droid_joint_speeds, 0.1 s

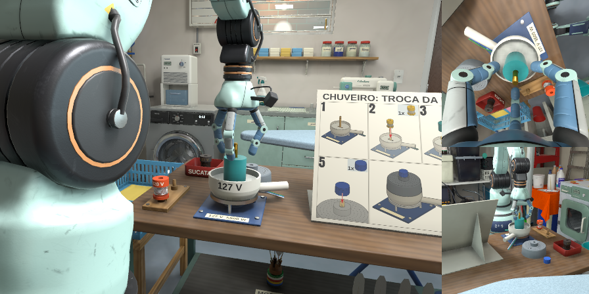R joints -10 7 117 -3 46 -126, 380 71 933, 0 0 -100, -74 67 0, 60, tips 0 -38 147, 33 19 147, -33 19 146. Torso joints 208. Base. Camera -176 -263 1079, 81 54 -21, 56 -83 2

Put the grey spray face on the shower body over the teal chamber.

[-0.02, -0.08, -0.35, 0.01, 0.43, 0.00, 0.56, 0.000, 0.000, 0.000, 0.000, 0.000, 0.000, 0.000, 0.000, 0.000, 0.000, 0.000, 0.000, 0.00]
